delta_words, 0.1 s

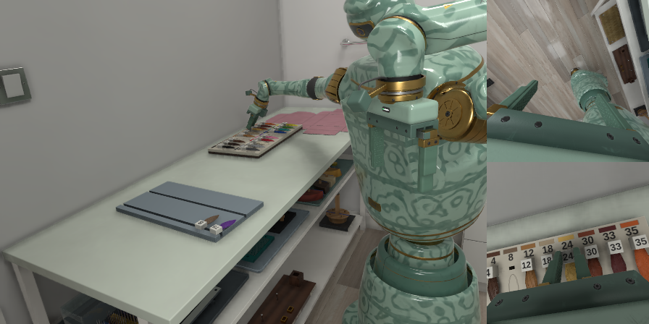R -7 437 1758, -43 87 25, 52 0 86, 22. L 233 240 569, 3 100 1, -26 0 97, 110. Base. Camera 490, -3 33 94, 100 10 0

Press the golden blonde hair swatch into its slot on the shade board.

R right 1 down 17 tipaway 0 close 22 L left 1 away 1 tipaway 0 B500500500
